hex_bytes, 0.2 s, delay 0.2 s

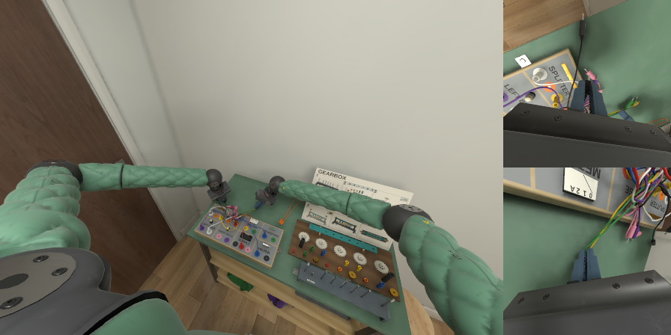R 31 796 612, -50 87 -3, -87 -50 2, 3. L -157 741 617, 12 98 17, 84 -19 51, 10. Camera 827, 0 63 78, 100 0 0

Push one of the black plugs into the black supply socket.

8017FF7FF8008007FFFFF6CF7447516F06F3500FFF
